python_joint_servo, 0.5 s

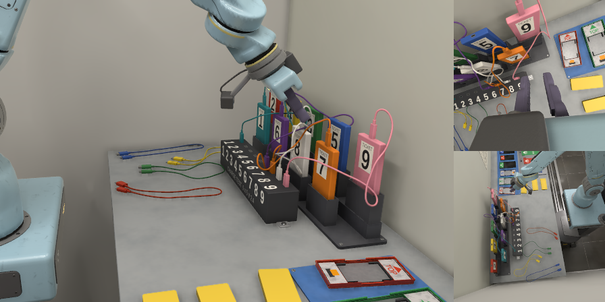R joints 2 20 3 118 -52 10 54, 592 -16 1034, 59 -9 -80, -15 -99 0, 21. Torso joints 521. Base. Camera 254 -732 1212, 27 91 -31, 96 -27 3
arm.servo_j([0.042, 0.342, 0.056, 2.067, -0.907, 0.168, 0.940])
arm.gripper.move(0.021)
torso.move(0.521)
base.move(0.000, 0.000, 0.000)

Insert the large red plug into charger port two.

arm.servo_j([-0.169, 0.348, 0.071, 2.171, -0.809, 0.443, 1.142])
